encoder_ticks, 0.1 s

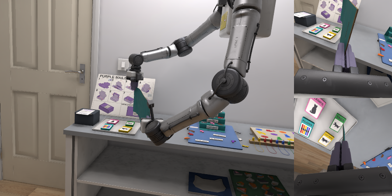R joints 45 36 -66 74 58 -76 78, 545 -271 990, 0 1 -100, -68 -74 0, 1. L joints 3 26 -32 62 142 -63 48, 382 170 921, 33 -94 0, -94 -33 0, 1. Torso joints 698. Base. Camera 232 1318 1250, 14 -97 -19, -99 -16 7
2562,2456,1294,2896,2704,1186,2930,1,2079,2346,1683,2755,3663,1333,2596,1,698,0,0,2048

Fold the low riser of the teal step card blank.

2591,2442,1254,2871,2725,1199,2703,0,2078,2347,1685,2753,3665,1329,2594,0,697,0,0,2048
